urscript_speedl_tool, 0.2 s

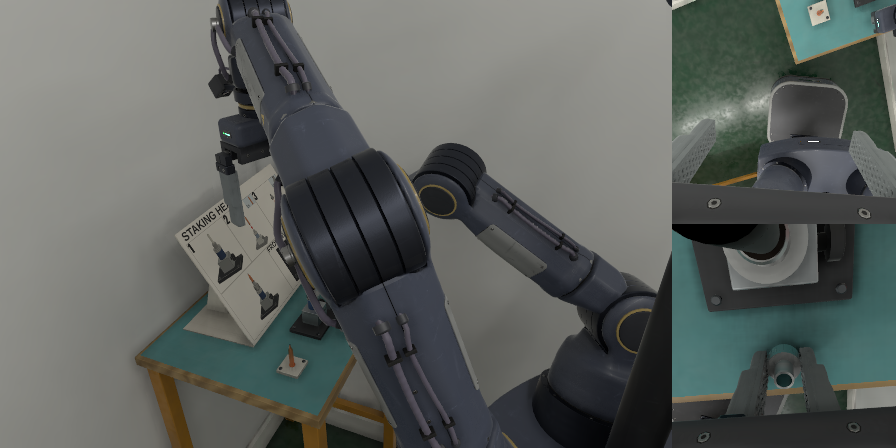R -6 711 846, 0 100 0, 41 0 91, 25. L -93 272 577, 0 100 0, 74 0 67, 110. Base. Camera 736, -2 47 88, 100 5 0

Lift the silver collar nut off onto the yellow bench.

speedl(in_tool([0.000, -0.001, 0.032, 0.00, 0.00, 0.00]), a=5) # right
rq_move(210) # right
speedl(in_tool([0.000, 0.000, 0.000, 0.00, 0.00, 0.00]), a=5) # left
rq_move(0) # left
set_base([0.000, 0.000, 0.00])
